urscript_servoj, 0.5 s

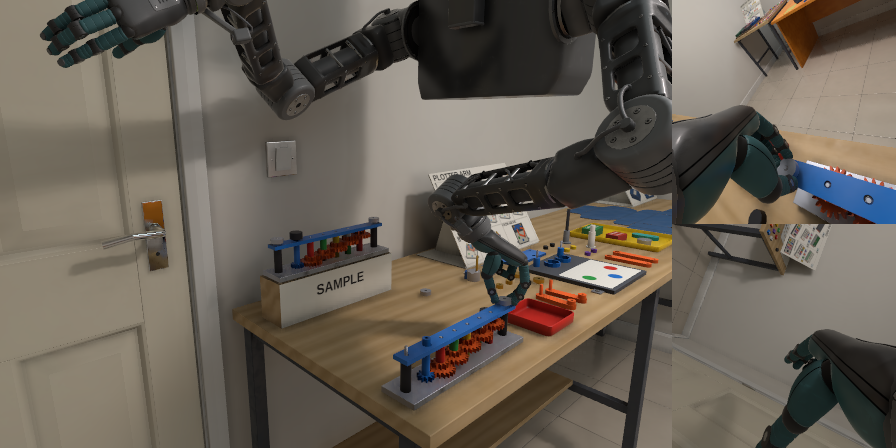R joints 63 11 -46 79 0 -80 -29, 745 -136 534, 53 -72 -44, 75 64 -15, 96, tips 15 -12 123, 21 106 124, 4 106 125, -13 107 122. L joints 43 28 -110 113 64 -95 -125, 123 127 91, -1 -1 -100, 73 -68 0, 18, tips 15 -31 124, 22 -65 125, 4 -63 124, -10 -43 56. Torso joints 634. Base. Camera 923 579 451, -62 -75 -23, -77 64 -2
servoj([1.1019, 0.1850, -0.7964, 1.3839, -0.0048, -1.3899, -0.5120]) # right
rq_move(0) # right
set_thumb([0.015, -0.012, 0.123]) # right
set_index([0.021, 0.106, 0.124]) # right
set_middle([0.004, 0.106, 0.125]) # right
set_ring([-0.013, 0.107, 0.122]) # right
servoj([0.7548, 0.4952, -1.9180, 1.9795, 1.1181, -1.6647, -2.1806]) # left
rq_move(207) # left
set_thumb([0.015, -0.031, 0.124]) # left
set_index([0.022, -0.065, 0.125]) # left
set_middle([0.004, -0.063, 0.124]) # left
set_ring([-0.010, -0.043, 0.056]) # left
set_torso([0.634])
set_base([0.000, 0.000, 0.0000])

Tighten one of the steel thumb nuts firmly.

servoj([0.7550, 0.4981, -1.9172, 1.9836, 1.1189, -1.6649, -2.1775]) # left
rq_move(181) # left
set_thumb([0.016, -0.025, 0.124]) # left
set_index([0.022, -0.071, 0.125]) # left
set_middle([0.005, -0.068, 0.125]) # left
set_base([0.000, 0.000, -0.0001])
